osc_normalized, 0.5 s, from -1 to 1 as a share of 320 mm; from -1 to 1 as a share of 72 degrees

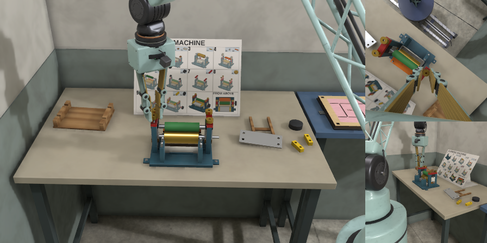R 576 -520 988, 0 0 -100, 87 50 0, 23. Base. Camera 468 509 1627, 1 -84 -55, -100 -2 1

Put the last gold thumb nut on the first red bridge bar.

[0.000, 0.002, -0.022, 0.000, 0.000, 0.000, 0.83, 0.000, 0.000, 0.000]
